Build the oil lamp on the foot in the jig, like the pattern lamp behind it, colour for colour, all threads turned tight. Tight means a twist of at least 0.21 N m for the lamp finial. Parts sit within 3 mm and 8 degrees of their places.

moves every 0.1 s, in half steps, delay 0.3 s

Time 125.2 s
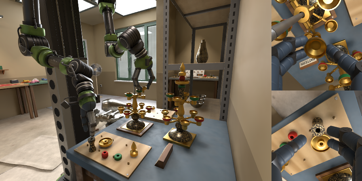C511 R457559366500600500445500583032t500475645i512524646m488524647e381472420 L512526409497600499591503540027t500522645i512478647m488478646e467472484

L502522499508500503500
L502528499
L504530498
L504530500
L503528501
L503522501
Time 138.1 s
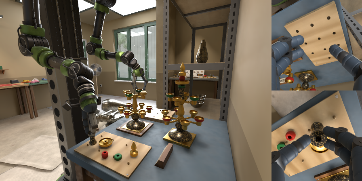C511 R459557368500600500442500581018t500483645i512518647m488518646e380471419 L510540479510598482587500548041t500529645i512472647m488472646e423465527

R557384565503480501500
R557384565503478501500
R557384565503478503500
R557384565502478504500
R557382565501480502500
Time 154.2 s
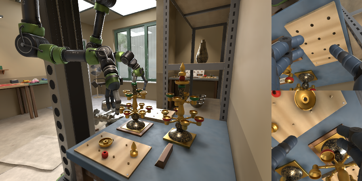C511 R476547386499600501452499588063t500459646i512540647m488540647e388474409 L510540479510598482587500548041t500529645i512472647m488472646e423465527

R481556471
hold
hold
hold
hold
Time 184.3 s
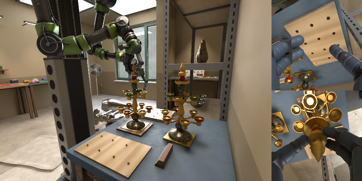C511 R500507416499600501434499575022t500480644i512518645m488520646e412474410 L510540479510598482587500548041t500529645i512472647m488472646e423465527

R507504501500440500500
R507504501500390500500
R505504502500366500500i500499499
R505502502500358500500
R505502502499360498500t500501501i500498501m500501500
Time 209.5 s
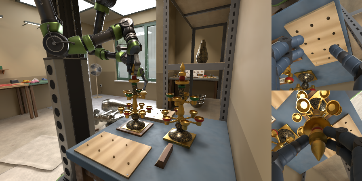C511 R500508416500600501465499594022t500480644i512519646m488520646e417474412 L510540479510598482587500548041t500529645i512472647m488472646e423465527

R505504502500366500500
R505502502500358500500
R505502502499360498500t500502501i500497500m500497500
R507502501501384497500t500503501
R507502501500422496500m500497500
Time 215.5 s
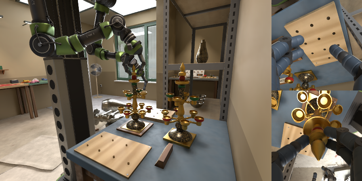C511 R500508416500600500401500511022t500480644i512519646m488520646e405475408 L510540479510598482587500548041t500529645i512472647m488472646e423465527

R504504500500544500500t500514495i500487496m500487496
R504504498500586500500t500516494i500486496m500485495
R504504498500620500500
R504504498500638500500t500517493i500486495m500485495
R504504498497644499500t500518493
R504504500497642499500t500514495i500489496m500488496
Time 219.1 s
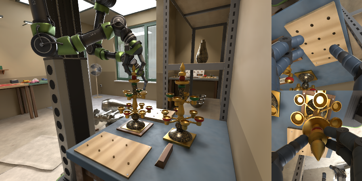C511 R500508416499600500403499523024t500478645i512520646m488520646e405475409 L510540479510598482587500548041t500529645i512472647m488472646e423465527

R504502498497642499500m500485495
R504502500497640499500t500513495i500490496m500489496
R504502500497618499500t500504499i500496499m500496499
R504502500497582499500t500499500i500501500m500501500
R506502500497510499500t500498500i500502500m500502500
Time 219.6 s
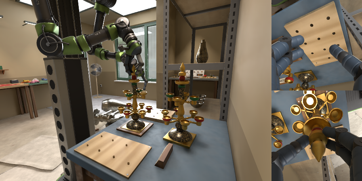C511 R500508416499600501442499581020t500481644i512517645m488519646e415474411 L510540479510598482587500548041t500529645i512472647m488472646e423465527

R507502501500440500500
R507504501500390500500
R505504502500366500500
R504504500500358500500i500498499
R505502502499360498500t500497502i500501501m500497501
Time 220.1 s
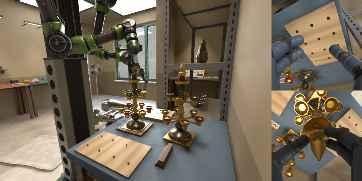C511 R500508415500600500469500595025t500479644i512521646m488521646e418474412 L510540479510598482588500548041t500529645i512472647m488472646e423465527

R507502501500384496500t500504499i500496499m500496499
R507502501500420496500t500512496i500491497m500490497
R506502500499492498500t500520492i500485495m500485494
R504504498500560500500t500517493
R504502498500610500500t500517494i500486496m500485495
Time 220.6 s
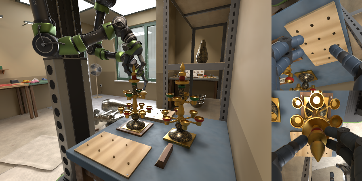C511 R500508416498600500406499533026t500477645i512520646m488520646e406475409 L510540479510598482587500548041t500529645i512472647m488472646e423465527

R504502498499634498500
R504502498497642499500
R504502498497640499500t500513495i500490496m500489496
R504502500497618499500t500504499i500496499m500496499
R504502500497582499500t500499500i500501500m500501500
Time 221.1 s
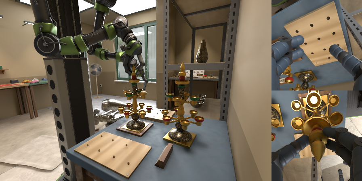C511 R500508416499600501421499561020t500481644i512518645m488519646e409475410 L510540479510598482587500548041t500529645i512472647m488472646e423465527

R506502500498510501500t500498500i500501500m500501500
R507504501500446500500
R507504501500420500500
R504504500500424500500
R504502500499438498500
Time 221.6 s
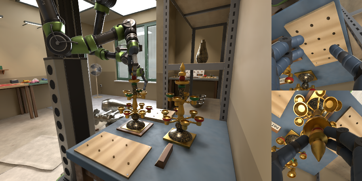C511 R500508415500600500474500597025t500479644i512520646m488522646e418474412 L510540479510598482587500548041t500529645i512472647m488472646e423465527

R504502500499446498500
R505504502500450500500i500498499
R504504500500448500500m500499499
R504504500500422500500
R505504502500398500500t500500502i500501501m500501501
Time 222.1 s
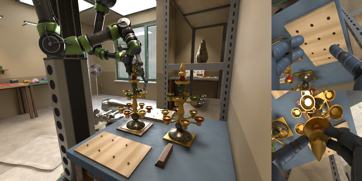C511 R500508416500600500435500576025t500479644i512521646m488521646e412474410 L510540479510598482587500548041t500529645i512472647m488472646e423465527

R505504502500400500500t500501502i500502501m500502501
R505504502499426498500t500501500i500499500m500499500
R504504500499494498500t500511496i500490497m500490497
R503504501500562500500t500518492i500484495m500484495
R504504500500610500500t500519492i500485495m500484495
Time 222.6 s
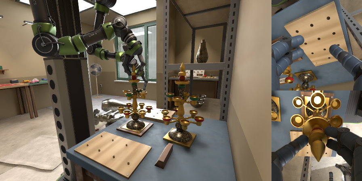C511 R500508416499600500405499532026t500478645i512521646m488522646e406475409 L510540479510598482587500548041t500529645i512472647m488472646e423465527

R504502500500634500500m500485495
R504502500499644498500
R503502501500500500500t500514495i500491497m500489497
Rt500505499i500497499m500496499
Rt500499500i500501500m500501500
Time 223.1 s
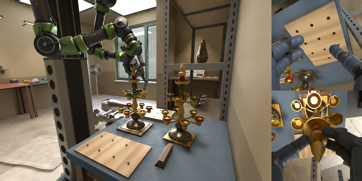C511 R500509416498600500420498560020t500481644i512517645m488519646e409475410 L510540479510598482587500548041t500529645i512472647m488472646e423465527

Rt500498500i500502500m500502500 L503502503
Rm500502500
Rt500498501i500501501m500501501
Rt500498501i500497501
hold
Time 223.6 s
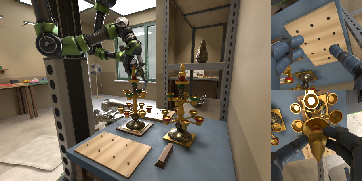C511 R500508416498600500421498562024t500478645i512519646m488520646e409475410 L510540479510598482587500548041t500529645i512472647m488472646e423464527

Ri500496500
Rt500508498i500495498m500493498
Rt500521492i500485494m500483494
Rt500532483i500476488m500474488
Rt500525488i500480491m500480492
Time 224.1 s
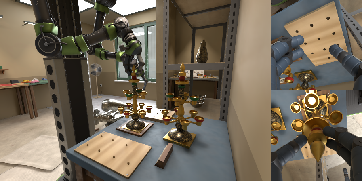C511 R500508416499600500420499560027t500476645i512518647m488521647e409475410 L510540479510598482587500548041t500529645i512472647m488472646e423464526

Rt500523490i500481493
R505502502500514500500t500525488i500479491m500478491
R504502500498536501500t500528486i500476490m500475490
R504502500498554501500t500531483i500474488m500473488
R504502500498566501500
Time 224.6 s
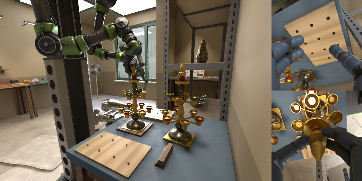C511 R500509415498600501421498561020t500480644i512516646m488519646e409475410 L510540479510598482587500548041t500529645i512472647m488472646e423464527

R505502502498570501500
R505502502497572499500m500472487
R505502502497564499500
R507502501497550499500
R507502501498538501500
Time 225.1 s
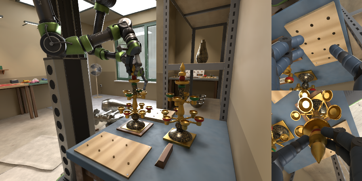C511 R499509415498600501448498585018t500481643i512515645m488519646e414474411 L510540479510598482587500548041t500529645i512472647m488472646e423464526

R506502500498530501500
R504502500500498500500 L506504504
hold
hold
hold
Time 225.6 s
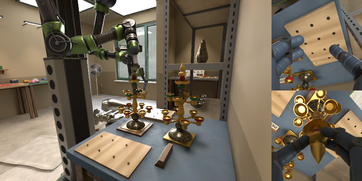C511 R499509416498600500475499597018t500481643i512514645m488519646e419473412 L510540479510598482587500548041t500529645i512472647m488472646e423464526

hold
Rt500528486i500478490m500474489
Rt500513495i500490496m500488496
R505500502t500499500i500501500m500500501
Rt500498500i500502500m500502500
R504498500t500497500i500502500m500502500
R504498500t500497500i500503500m500503500
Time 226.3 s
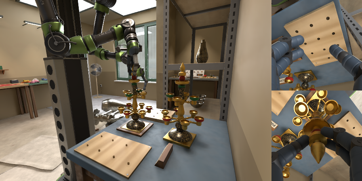C511 R499509416498600501469499595019t500481644i512515646m488519646e418474412 L510540479510598482587500548041t500529645i512472647m488472646e423464526

R504492500499486498500m500503500
R504486500499470498500t500499500
R503476501499458498500t500502500
R503468501499452498500t500501500i500503500
R503458501499450498500t500499501i500505500
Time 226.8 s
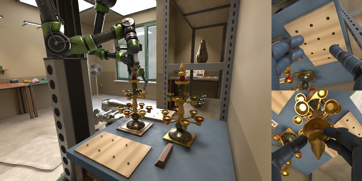C511 R499507416499600500466499594028t500476644i512519646m488523647e418474412 L510540479510598482587500548041t500529645i512472647m488472646e423464526

R505450502500452500500t500497501m500501500
R505444502500464500500t500497501i500504500
R499446498
R467464477500496500500
R432484451498504501500
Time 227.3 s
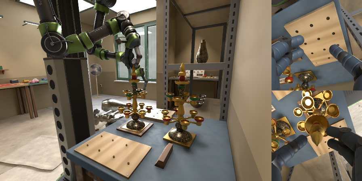C511 R499498416500600500436500577032t500475645i512524646m488525647e415474411 L510540479510598482587500548041t500529645i512472647m488472646e423464526

R402500431498510501500
R387508422500510500500t500499501 L503502501
R382510419500512500500
R383510421500512500500
R383510421499512503500
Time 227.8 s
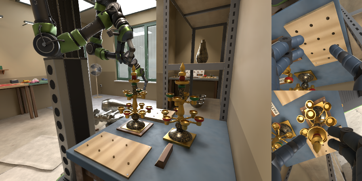C511 R489493408500600500436500577034t500474645i512525646m488525647e407475409 L510540479510598482587500548041t500529645i512472647m488472646e423464526

R385510422499512503500
R395510431499510503500
R413508443498508501500
R443506463
hold
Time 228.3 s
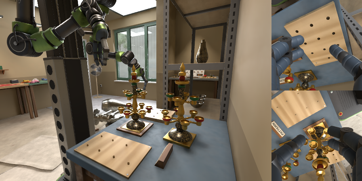C511 R464495392500600500442500582035t500473646i512525646m488525647e382472408 L510540479510598482587500548041t500529645i512472647m488472646e423465526

hold
hold
hold
hold
hold
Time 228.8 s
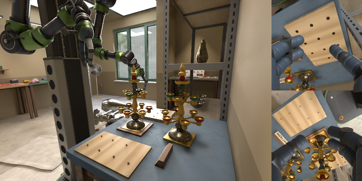C511 R455495385500600500445500583035t500473646i512525646m488525647e369469413 L510540479510598482587500548041t500529645i512472647m488472646e423465526

hold
hold
hold
hold
hold
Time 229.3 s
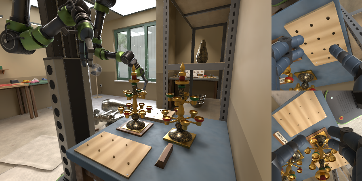C511 R455495385500600499445500583035t500473646i512525646m488525647e369469413 L510540479510598482587500548041t500529645i512472647m488472646e423465526

hold
hold
hold
hold
hold
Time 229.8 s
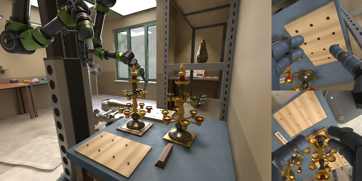C511 R455495385500600499445500583035t500473646i512525646m488525647e369469413 L510540479510598482587500548041t500529645i512472647m488472646e423465526

hold
hold
hold
hold
hold
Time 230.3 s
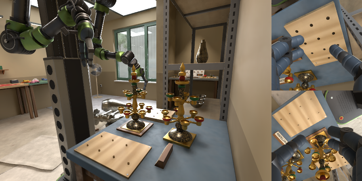C511 R455495385500600499445500583035t500473646i512525646m488525647e369469413 L510540479510598482587500548041t500529645i512472647m488472646e423465526

done
